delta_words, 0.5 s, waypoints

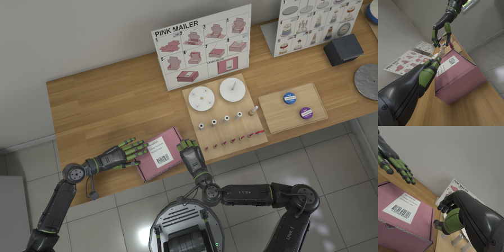R -28 912 111, -25 84 48, -37 -54 76, 26, tips 15 25 124, 21 67 125, 4 66 125, -13 67 121, -27 69 109. L -252 964 81, 31 94 16, -84 35 -41, 29, tips 55 -104 74, 26 -144 97, 4 -152 104, -17 -141 103, -40 -123 85. Base. Camera 1050, 0 97 22, 100 0 0

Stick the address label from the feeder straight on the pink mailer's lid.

R right 24 up 28 near 5 tipaway 0 open 14t500494500i500507500m500508500r500507500l500508500 L left 37 up 60 near 39 tipaway 0 open 1t499500500i500500500m500500500r499497496l500500500 B500500500
